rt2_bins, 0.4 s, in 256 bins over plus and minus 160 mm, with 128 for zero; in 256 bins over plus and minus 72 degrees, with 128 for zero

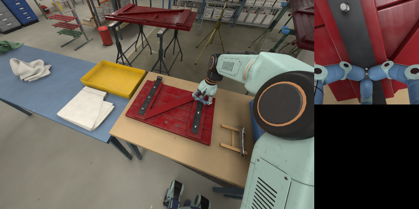R 526 201 51, 0 0 -100, 63 78 0, 8, tips 0 -12 132, 11 5 132, -10 5 132. Base. Camera 39 244 582, 52 27 -81, 46 -89 0

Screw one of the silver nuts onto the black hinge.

0 127 128 128 128 128 41 255 128 128 128 128 128 128 128 128 128 128 128 128
